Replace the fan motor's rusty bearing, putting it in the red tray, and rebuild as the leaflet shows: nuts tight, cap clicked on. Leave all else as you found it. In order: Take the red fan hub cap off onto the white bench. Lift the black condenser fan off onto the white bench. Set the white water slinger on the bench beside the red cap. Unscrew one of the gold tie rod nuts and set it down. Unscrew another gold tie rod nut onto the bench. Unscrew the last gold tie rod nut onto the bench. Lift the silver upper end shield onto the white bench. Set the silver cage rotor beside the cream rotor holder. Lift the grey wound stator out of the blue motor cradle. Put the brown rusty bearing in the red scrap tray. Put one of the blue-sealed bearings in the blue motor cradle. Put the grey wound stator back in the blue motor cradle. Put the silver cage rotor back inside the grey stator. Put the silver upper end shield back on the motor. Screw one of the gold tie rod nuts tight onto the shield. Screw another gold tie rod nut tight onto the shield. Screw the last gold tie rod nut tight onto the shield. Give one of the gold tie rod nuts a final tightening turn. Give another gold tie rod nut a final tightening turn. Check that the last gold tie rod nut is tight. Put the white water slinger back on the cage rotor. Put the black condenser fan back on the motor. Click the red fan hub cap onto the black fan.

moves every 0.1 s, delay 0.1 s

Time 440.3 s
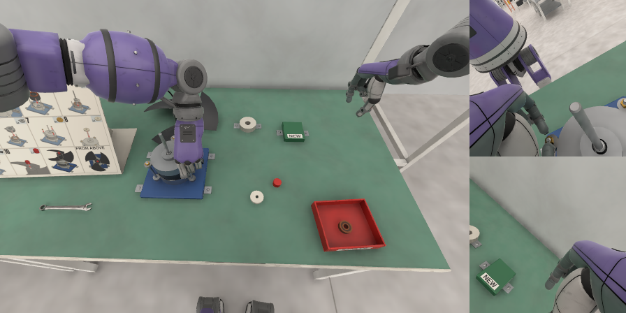C555 R578581343500600500487500599022t515521624i515573626m507543574r490540566e618536253 L471609318493600503467495594006t517468606i518438608m507456570r490458561e419530302 E504555

L500500502500447499500r500501505
L500499502501448499500m500500503r500501504
L499499502501447500500e464495475
L498500502500447499500
L498500502500449499500e472489476
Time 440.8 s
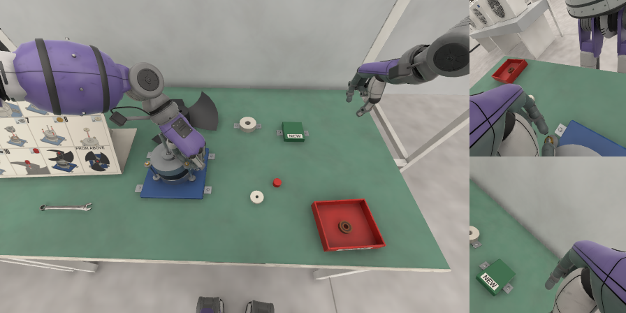C555 R578581343500600500487500599022t515521624i515573626m507543574r490540566e618536253 L471609319493600497407494536006t517468606i518438608m507456574r490460566e401528291 E504555

L498500501501454499500
L499499500501459500500
L499500499500463500500
L500499500500467499500e492490491
L500500499500469499500e489505488
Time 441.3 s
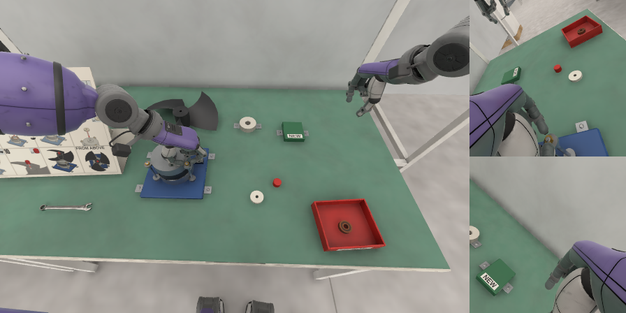C555 R578581343500600500487500599022t515521624i515573626m507543574r490540566e618536253 L470609319497600493407494465006t517468606i518438608m507456574r490460566e394521284 E504555

L499500499500470500500e486520484
L499500499500466500500e486531482
L498500500500459500500e490536483
L497501501501454500500
L498499501501450500500
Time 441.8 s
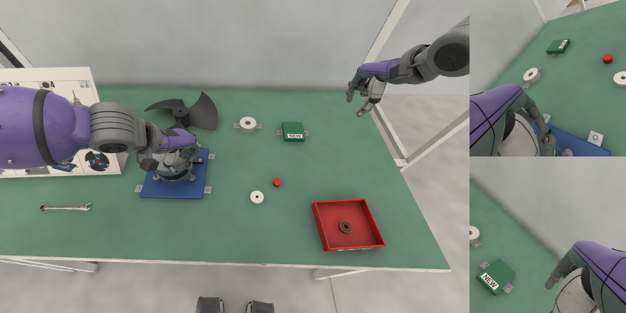C555 R578581343500600500487500599022t515521624i515573626m507543574r490540566e618536253 L469609318502600492448494415006t517468606i518438608m507456574r490460566e389535277 E504555

L499500500501447500500
L499500499501447501500
L500500498500446501500e532521529
L500501498500446501500e538517533
L500501498500446501500
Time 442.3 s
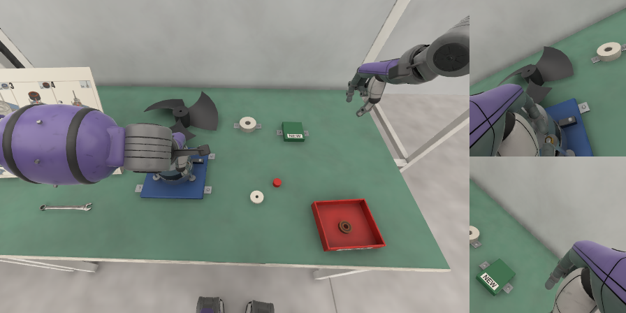C555 R578581343500600500487500599022t515521624i515573626m507543574r490540566e618536253 L469609318508600498549495413006t517468606i518438608m507456574r490460566e401546287 E504555

L501501497499446501500e540521524
L501500497499450501500e537513520
L501500498499457502500e532499520
L501500499499470502500e522490516
L501500499499484501500
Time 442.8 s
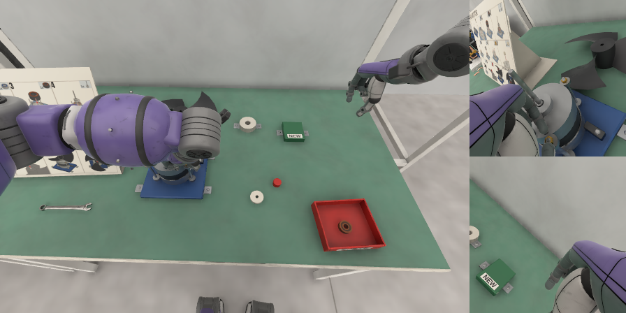C555 R578581343500600500487500599022t515521624i515573626m507543574r490540566e618536253 L469609317507600504594495465006t517468606i518438608m507456574r490460566e417550297 E504555

L500500499
hold
hold
Lt500496500i500504500e501496503
Lt500495500i500505500
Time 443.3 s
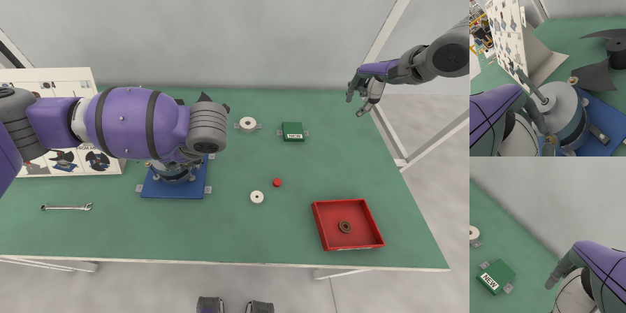C555 R578581343500600500487500599022t515521624i515573626m507543574r490540566e618536253 L469609317507600503595495469003t517466606i518440608m507456574r490460566e418548298 E504555

Li500505500e501492503
L500500500t500502500i500505500
L500501500500501500500t500503500i500505500
L500501500500502500500t500502500i500501500
L500500500500508500500t500498499i500502498r500500499e497494501
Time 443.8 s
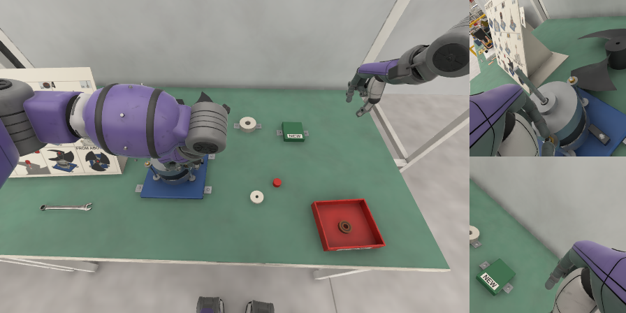C555 R578582343500600500487500599022t515521624i515573626m507543574r490540566e618536253 L469609317507600503595495468002t517467606i519445608m507456574r490460566e418546298 E504555

L500500501500517500500t501495498i501504497m500500497r500500497
L500500501500531500500t501495498
L500500502500542500500t501497499i501503498m500500497r500500497
L500500502500546500500i501504498m500500497r500500497e471482486
L500500502500548500500t501497498i501505497m500500497r500500497
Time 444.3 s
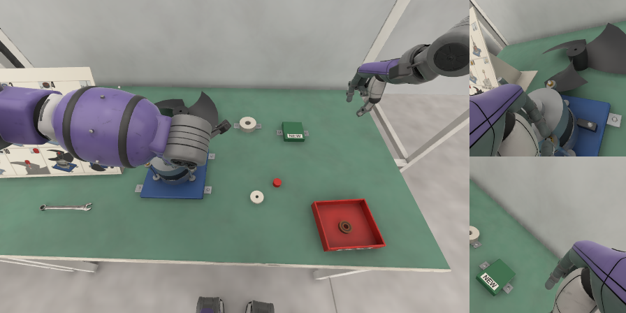C555 R578581343500600500487500599022t515521624i515573626m507543574r490540566e618536253 L469609318507600499562495422000t517465606i519445608m507456570r490459562e409540295 E504555

L501500502500549500500t501495498i501507497m500500497r500500497
L501501502500548500500
L501501502500548499500t501494498m500500497r500499497
L501501501500547500500e476484476
L502501501500547500500m500500497
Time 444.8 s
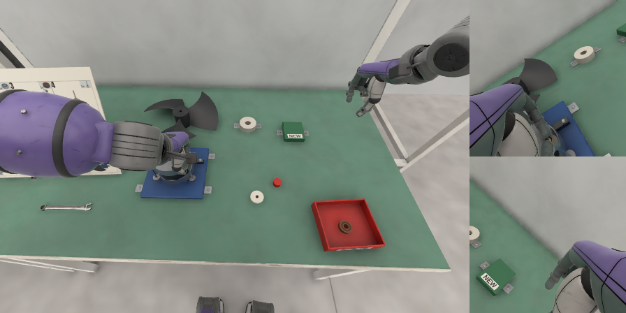C555 R578581343500600500487500599022t515521624i515573626m507543574r490540566e618536253 L469609319503600494472495404000t517465606i519445608m507456565r490458557e393532283 E504555

L502502500499547500500m500499498r500499499
L502502500499545499500e498478499
L502502499499541499500
L502502499499536500500
L501501499500530500500e517475516
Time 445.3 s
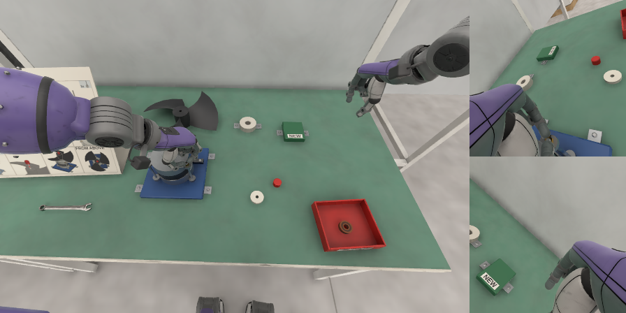C555 R578581343500600500487500599022t515521624i515573626m507543574r490540566e618536253 L470609319499600493417495444000t517465606i519445608m507455563r490458556e393519283 E504555

L501501500500525500500e509492509
L501502500500524501500e502511503
L501502500500528501500e498527500
L501502499499537500500e501533503
L501502498499544500500
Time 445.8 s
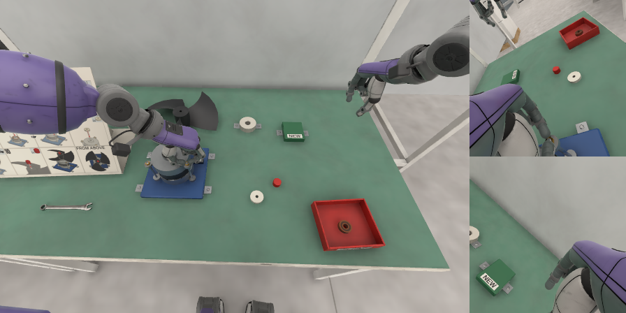C555 R578581343500600500487500599022t515521624i515573626m507543574r490540566e618536253 L470609319495600495400495501000t518466606i519445608m507455563r490458556e395525286 E504555

L502502498499548500500
L501502498499548500500
L501502498499548500500e530507524
L501502497499550500500
L500502497499550501500
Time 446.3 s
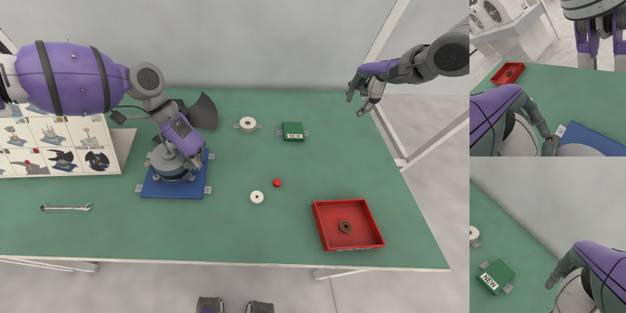C555 R578581343500600500487500599022t515521624i515573626m507543574r490540566e618536253 L471609318494600501436495577000t518466606i519445608m507455563r490458556e408531296 E504555

L500502498500548501500e533501520
L500502498500549501500
L499502498500549501500e532497516
L499502498500548501500
L499502498500548501500
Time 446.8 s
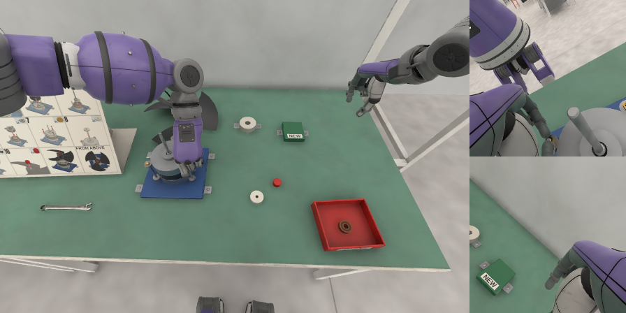C555 R578581343500600500487500599022t515521624i515573626m507543574r490540566e618536253 L471609317496600506509494599001t518466606i519445608m507455563r490458556e423530304 E504555

L498502499500548501500e522495508
L498502499500546501500
L499501500500539502500
L499501500500527502500
L500501500500513501500
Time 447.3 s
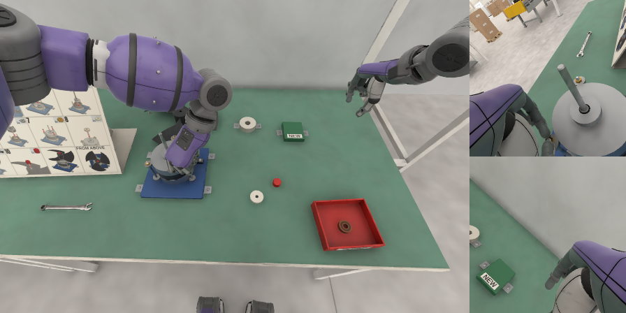C555 R578582343500600500487500599022t515521624i515573626m507543574r490540566e618536254 L470609317500600507572495569001t518466606i519445608m507455563r490458556e430528306 E504555

hold
hold
L500500500500500500500
hold
hold
hold
